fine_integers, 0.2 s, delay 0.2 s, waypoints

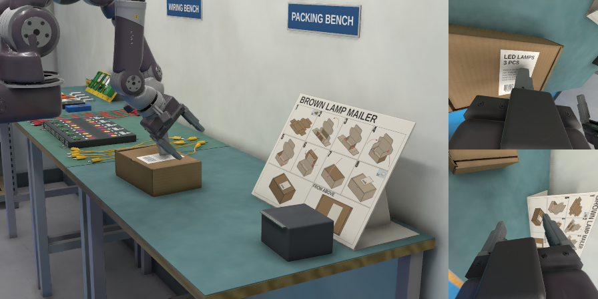R 432 -205 173, 70 -2 -72, 72 -2 70, 79. L 486 5 94, -2 -41 -91, -2 -91 41, 0. Base. Camera -366 -1501 546, 56 79 -25, 82 -57 0
43218,-20544,17327,17924,17363,7085,7913,48646,513,9450,27225,-305,-195,0,0,0,0

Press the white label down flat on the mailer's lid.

43218,-20544,17327,17849,17314,7031,7913,46041,628,9050,27211,-313,-202,143,58,72,-12
